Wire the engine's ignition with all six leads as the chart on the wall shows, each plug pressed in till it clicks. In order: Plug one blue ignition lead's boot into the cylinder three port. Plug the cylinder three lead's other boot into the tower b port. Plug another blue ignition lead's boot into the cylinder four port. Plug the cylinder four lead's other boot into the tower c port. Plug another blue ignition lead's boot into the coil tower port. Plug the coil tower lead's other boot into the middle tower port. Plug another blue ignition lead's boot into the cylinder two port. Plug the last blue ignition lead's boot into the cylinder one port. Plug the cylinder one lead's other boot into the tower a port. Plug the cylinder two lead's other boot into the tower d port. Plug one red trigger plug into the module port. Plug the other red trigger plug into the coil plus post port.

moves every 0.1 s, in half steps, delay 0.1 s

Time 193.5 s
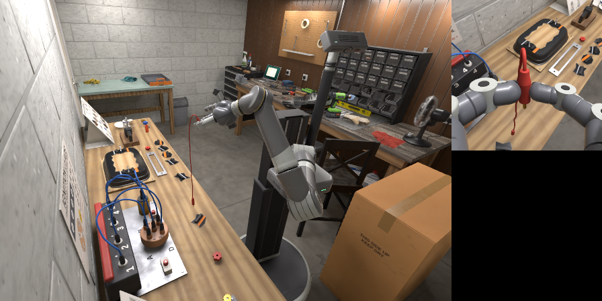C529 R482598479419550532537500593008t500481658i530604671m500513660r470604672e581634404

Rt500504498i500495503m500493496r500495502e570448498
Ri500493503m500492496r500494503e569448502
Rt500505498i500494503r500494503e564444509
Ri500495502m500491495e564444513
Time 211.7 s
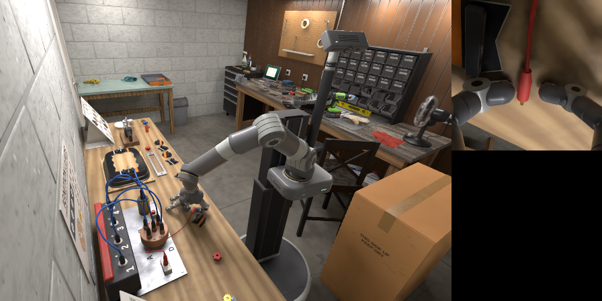C529 R474717475501597523402497518024t500475657i530625657m500523660r470624657e548586444

hold
Rt500505501m500495500
hold
hold
Rt500503501m500496500
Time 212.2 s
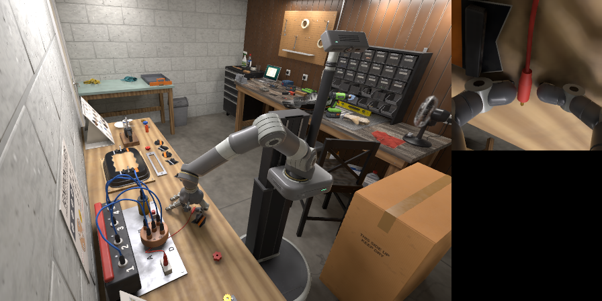C529 R474717475501597523402497518017t500479657i530625657m500519660r470624657e547586444

Rm500496501
Rt500502501m500496501
Rt500503501m500495500
Rt500503501m500495500
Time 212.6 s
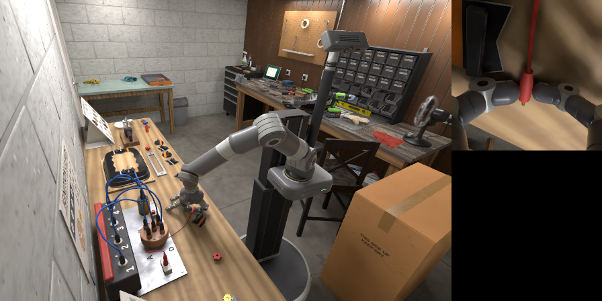C529 R474717475501597523402497518011t500481657i530625657m500515660r470624657e547586444

Rt500499500m500499499
Rt500501499i500498502m500496498r500498501
Rt500503498i500494505m500493496r500494505
Ri500492507r500493506
R502494500498500500500t500505499i500492507m500492497r500492506
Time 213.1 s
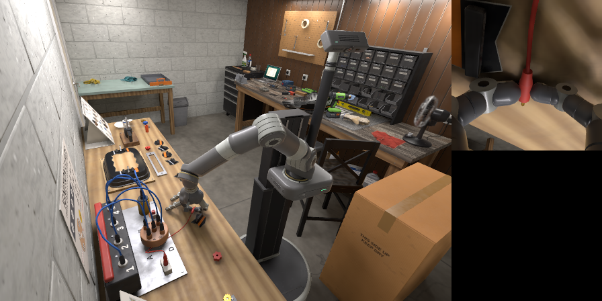C529 R474717475501597523402497518008t500482656i530623658m500513659r470621660e548586444

R502474500496500501500r500492506
R498450500490504501500i500491507r500492506
R494430501482508503500t500503499i500491507m500495497r500492505
R490428501474510504500r500492505
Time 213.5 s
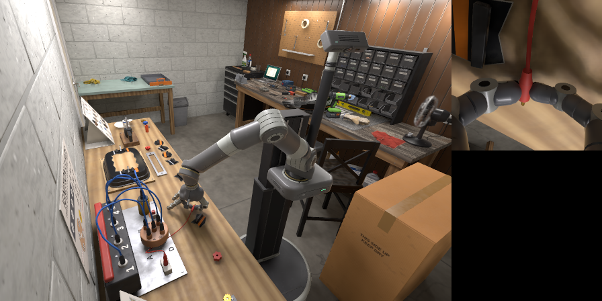C529 R474711475500598519402496519007t500482657i530616665m500513660r470613667e550582447

R488436502471512506500i500495503m500494497r500493504
R488446500469516506500t500504498r500492504
R486454498467518509500t500503498i500497501r500493504
R484464498467518509500t500504498i500495503r500494503
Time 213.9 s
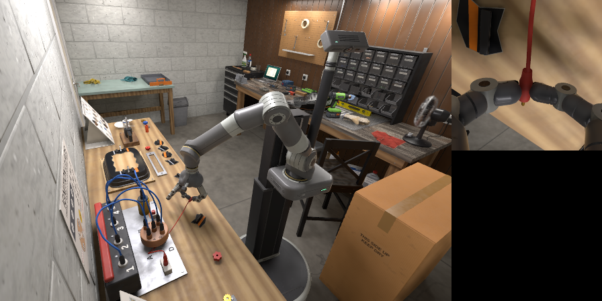C529 R471696474495600495405497531007t500482657i530607670m500513660r470602673e553568464

R482470499469516510500i500493504m500492496r500495502
R479474497469516512500t500505498i500493504
R479476497469518512500i500496502r500497501
R479478497470518514500i500497501m500491496
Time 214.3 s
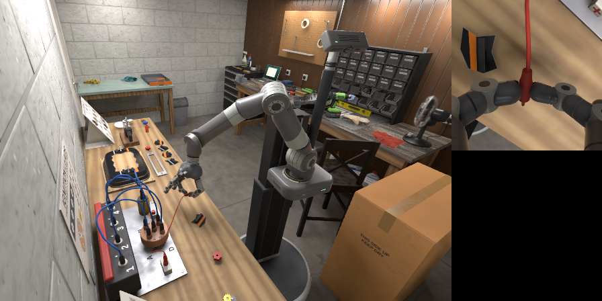C529 R467690473486596476409497542007t500482657i530601674m500513660r470596676e554565472

R475480495470518516500i500498501
R475484493470520516500i500497501
R473486492470520518500
R470490490472520518500
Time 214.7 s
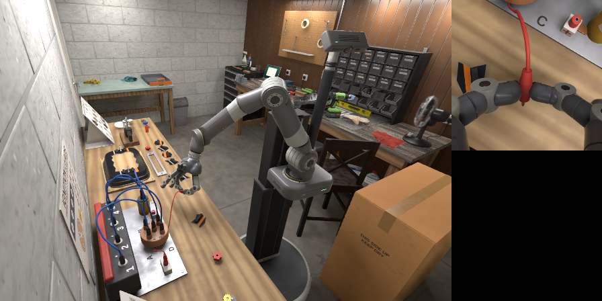C529 R461685472471586459416498555007t500482657i530598675m500512660r470595676e554562481

R470492490475520520500i500498501
R468494488475520520500
R466496489477520521500
R464500489477522521500
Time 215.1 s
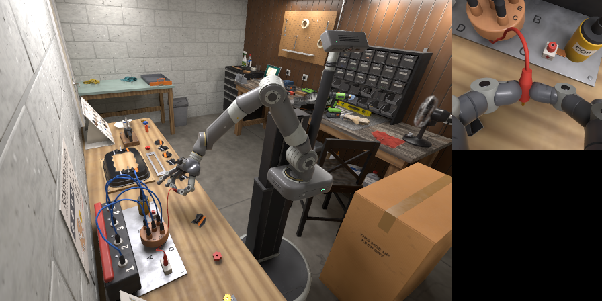C529 R453682469451570448427499568007t500482657i530595676m500512660r470595676e552563486

R466502487477522521500
R464504485479524523500
R464508485481524525500
R463512483483524525500
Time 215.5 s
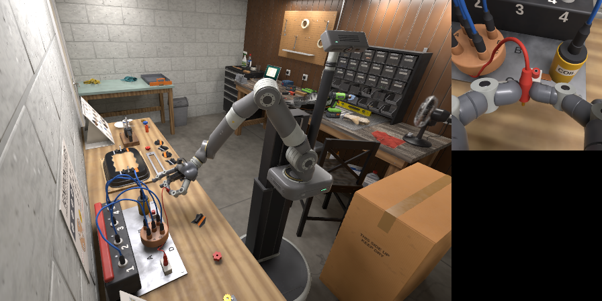C529 R445682467434554448438500578007t500482657i530594677m500512660r470595676e548566485

R461516483483524525500
R459524480486526526500
R454532476486526526500
R456540476489522522500
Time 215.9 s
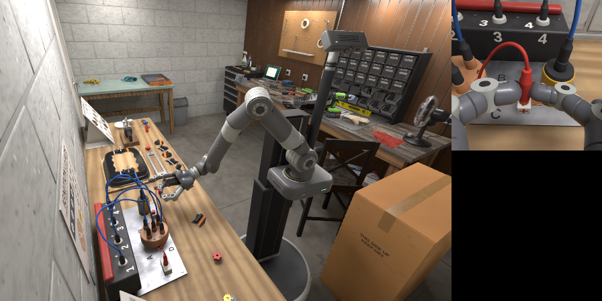C529 R435686463415532458455500589007t500482657i530594677m500512660r470595676e536578475

R463546479494516515500
R475538483497508508500
hold
Rm500493496
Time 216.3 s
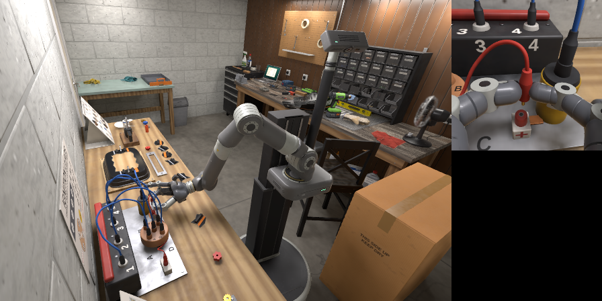C529 R427693460409522465464500593007t500482657i530594677m500512660r470595676e530588469

Rt500503499m500495498
Rt500502499i500504498m500496498r500504498
R500502498i500507496r500507497
Ri500508496r500508496
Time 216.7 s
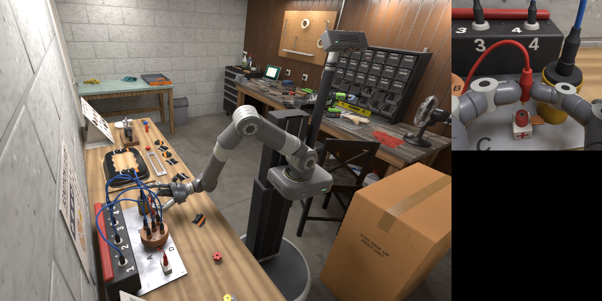C529 R428693459409522465464500593007t500482658i530596676m500513661r470596675e530589469

R500502498i500506497r500506497
hold
hold
Ri500502499r500502499
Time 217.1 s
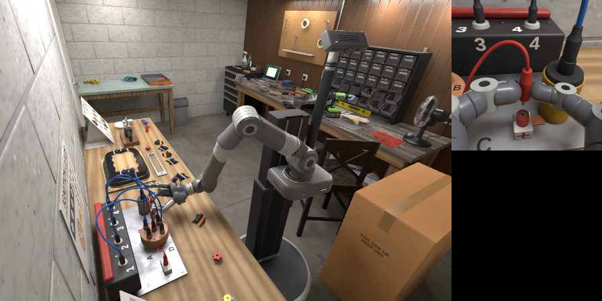C529 R427694459409522465464500593008t500482658i530604672m500513661r470604672e530589469

hold
Rt500503499i500502498m500494497r500502499
R502506500504500501500t500506497i500501499m500490494r500501500
R504514499507500505500t500509496i500498501m500486492r500497501
R504516499i500494503m500486492r500494503
R500512502t500510495i500493504m500484491
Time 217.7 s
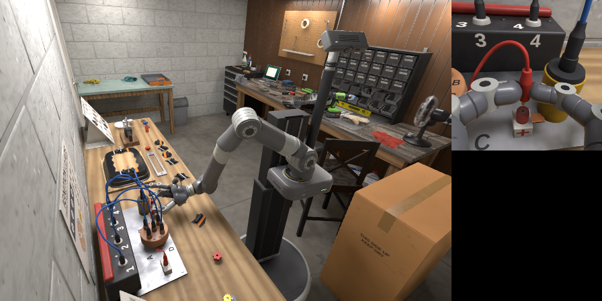C529 R428696459409522465464496593006t500483658i530603672m500512660r470602673e529591467

R500504502t500509495i500493504m500485491r500494503
Rm500486492r500494503
Ri500497501
R500500500
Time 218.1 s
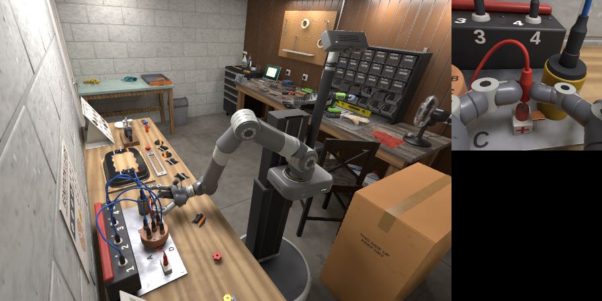C529 R428697459409521465464496593006t500483658i530596676m500512660r470596675e528592467

hold
hold
hold
R500498502
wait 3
R500504498
R500506498498500500500
R500508498
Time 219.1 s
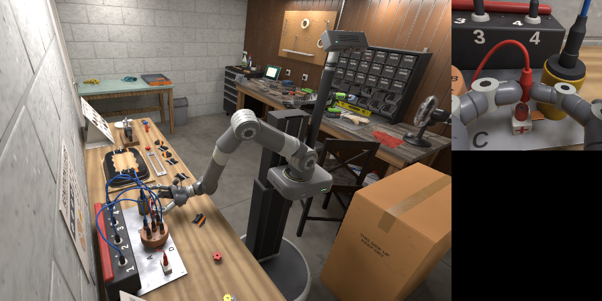C529 R428697459409521465464496593006t500483658i530595676m500512660r470595676e528592467

R500508500
R500508500
R500508500
R500512500
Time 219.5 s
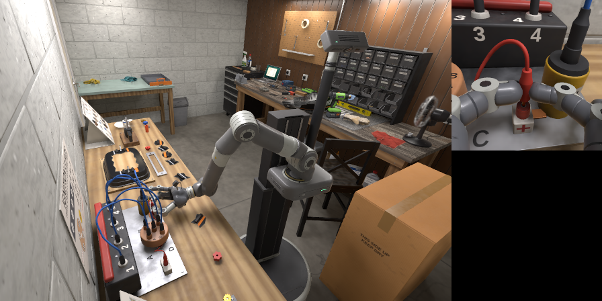C529 R428699459409521465464497593006t500483658i530595676m500512660r470595676e527594466

R500518500i500499501m500485491
R498522498t500511494m500482489
R498524498t500513492m500479487
R500530498t500514492m500477486
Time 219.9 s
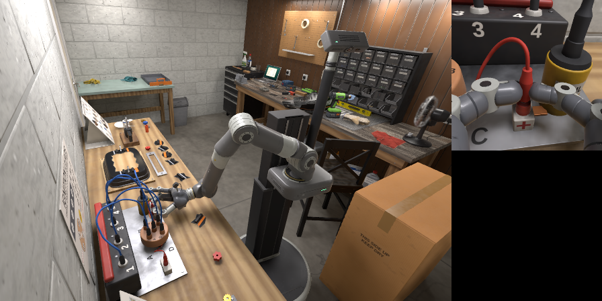C529 R428701459409520465464497593006t500483657i530595676m500512660r470595676e526596466

R498534498t500516491m500474483
Rt500517490m500472481
R498526500
hold
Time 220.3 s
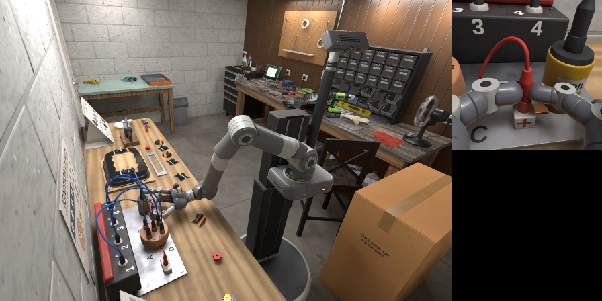C529 R428702459408520465464497593005t500484657i530594677m500512659r470595676e525598465

hold
R498514498t500509495m500485492e495504507
R498502498t500501500m500499500
R498500498t500498500m500501500
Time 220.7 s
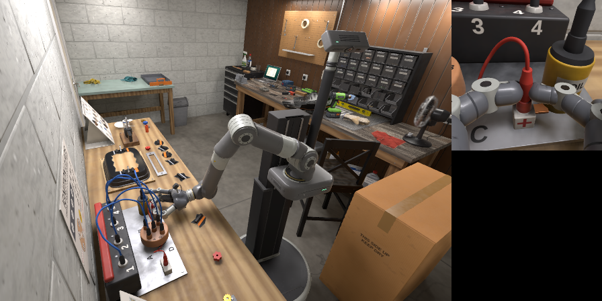C529 R428702459409521465464497593005t500483657i530594677m500512659r470595676e525597466

R498502498t500497500m500502500
Rt500496500m500503500
Rt500491501i500509496m500509500r500508496
Rt500482500i500517491m500519500r500517491
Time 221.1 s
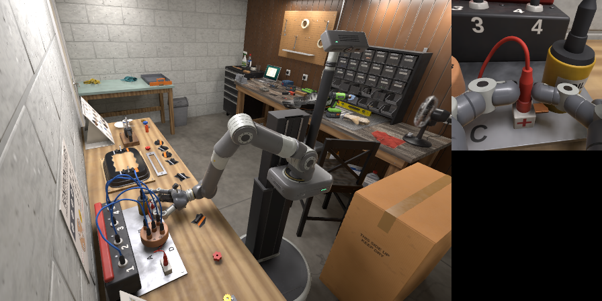C529 R427702459409521465464497593015t500479657i530596676m500517660r470596676e525597466

R502498502t500481506i500523486m500524508r500517490
R517492508t500479515i500519487m500525518r500516489
R532484514t500482517i500512491r500514489
R540468514502498498500t500488513i500508493r500511491
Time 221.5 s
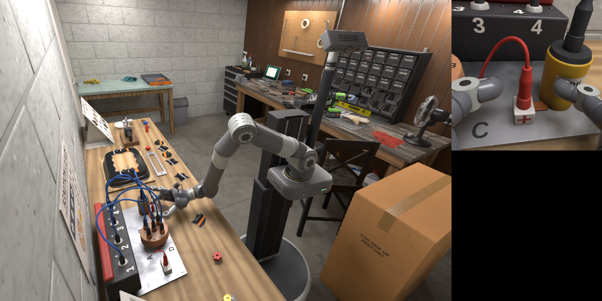C529 R430701460409521465464497593061t500458667i530618663m500543672r470615665e526596466

R542452512505498495500m500503503r500507494
R546438514507498491500m500501501r500504497
R551428515507498489500e569408533
R550420513506496487500i500501499e583402543
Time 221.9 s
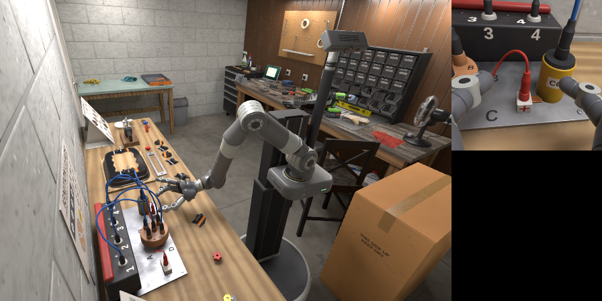C529 R440690463410527465463495593077t500449677i530624658m500549678r470625657e534583468

R548414511504496485500e596402547
R541408504504496485500e606408552
R532406497504496483500e613420557
R525412494504496483500e609436555
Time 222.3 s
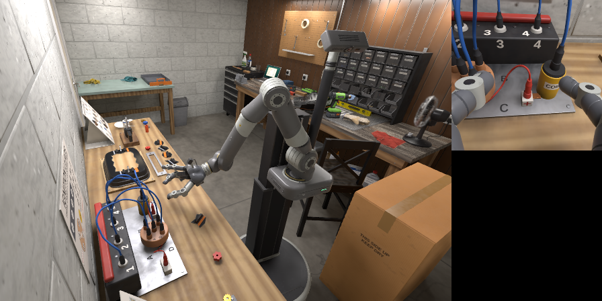C529 R450669464415538464460497591076t500450676i530625657m500549678r470625657e561558481

R522420497502498486500
R520432497502498488500
R518446497503498490500
R510470501
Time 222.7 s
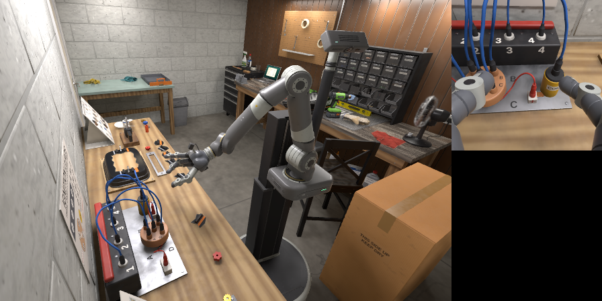C529 R455655464419546463458499591076t500450676i530625657m500549678r470625657e576551488

R502490500
hold
hold
hold
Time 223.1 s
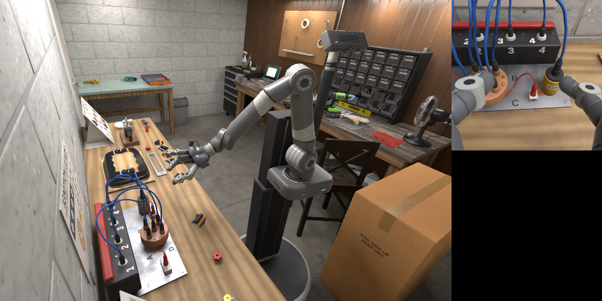C529 R456653464420547463458499591076t500450676i530625657m500549678r470625657e581550490

hold
hold
hold
hold
